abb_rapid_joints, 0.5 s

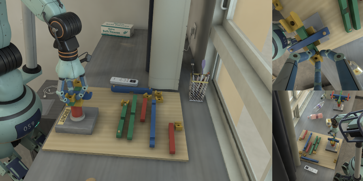R joints 3 -8 124 0 54 36, 315 -19 975, -1 -1 -100, 79 -62 0, 24, tips 0 -16 147, 13 8 146, -24 15 147. Torso joints 186. Base. Camera 801 -591 1466, -33 77 -54, 91 41 3
MoveAbsJ [2.9,-7.7,123.8,-0.3,53.9,35.5], vmax, fine, tool0;
g_MoveTo 23.6;
Set_thumb [0.0,-16.4,147.1];
Set_index [12.6,8.1,146.4];
Set_middle [-24.1,14.5,147.0];
Set_torso [186.1];
Set_base [0.0,0.0,0.0];

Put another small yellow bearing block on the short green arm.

g_MoveTo 46.1;
Set_thumb [0.0,-31.0,146.0];
Set_index [23.3,13.8,146.4];
Set_middle [-28.6,16.4,146.0];
